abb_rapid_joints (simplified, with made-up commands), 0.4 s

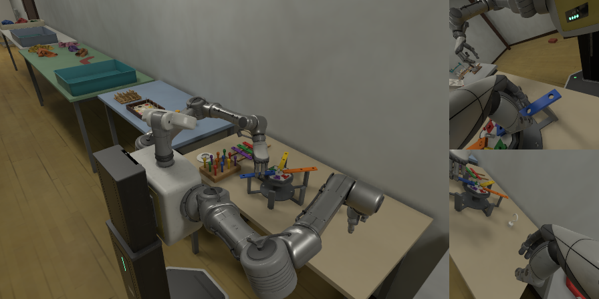R joints 83 130 -75 122 120 -56 -11, 416 -555 217, 1 0 -100, 94 34 1, 28, tips 15 29 134, 26 73 135, 7 73 135, -11 43 71. L joints 90 43 -68 111 121 -62 -39, 491 -52 115, 0 -1 -100, 51 86 -1, 18, tips 16 -34 134, 26 -68 136, 7 -69 135, -11 -45 63. Torso joints 564. Base. Camera -362 -841 952, 54 66 -52, 77 -64 -1
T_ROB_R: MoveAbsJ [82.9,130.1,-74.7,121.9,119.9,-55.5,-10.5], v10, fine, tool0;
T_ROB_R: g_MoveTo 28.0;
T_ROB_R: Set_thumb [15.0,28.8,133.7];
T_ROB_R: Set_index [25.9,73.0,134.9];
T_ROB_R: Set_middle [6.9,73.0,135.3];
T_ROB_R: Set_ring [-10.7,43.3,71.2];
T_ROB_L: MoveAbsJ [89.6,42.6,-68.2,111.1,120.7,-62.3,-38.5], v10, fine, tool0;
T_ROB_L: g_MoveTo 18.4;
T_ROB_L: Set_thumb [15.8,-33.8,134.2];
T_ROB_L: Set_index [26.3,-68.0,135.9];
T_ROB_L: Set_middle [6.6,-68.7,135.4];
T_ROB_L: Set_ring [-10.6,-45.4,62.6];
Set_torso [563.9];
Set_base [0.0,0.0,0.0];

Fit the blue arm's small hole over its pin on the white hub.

T_ROB_R: g_MoveTo 28.2;
T_ROB_R: Set_thumb [15.2,28.6,133.8];
T_ROB_R: Set_ring [-10.7,43.2,71.3];
T_ROB_L: MoveAbsJ [89.4,42.6,-68.3,111.1,120.7,-62.5,-38.9], v10, fine, tool0;
T_ROB_L: g_MoveTo 2.6;
T_ROB_L: Set_thumb [14.8,-46.7,130.4];
T_ROB_L: Set_index [25.2,-61.0,133.6];
T_ROB_L: Set_middle [6.8,-62.9,133.2];
T_ROB_L: Set_ring [-10.6,-46.6,60.4];
